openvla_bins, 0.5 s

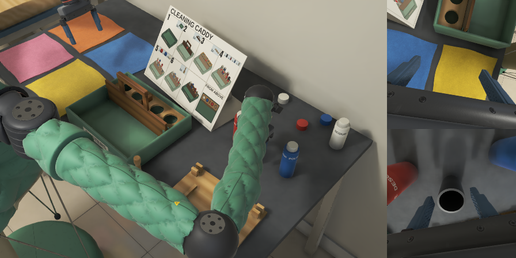R 190 60 1397, 0 69 72, 71 50 -49, 68. L -393 -348 1582, 30 83 47, -68 53 -50, 110. Base. Camera 1929, 0 -69 -72

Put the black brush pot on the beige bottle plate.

128 131 130 129 129 127 64 128 128 128 128 128 128 255 128 128 128
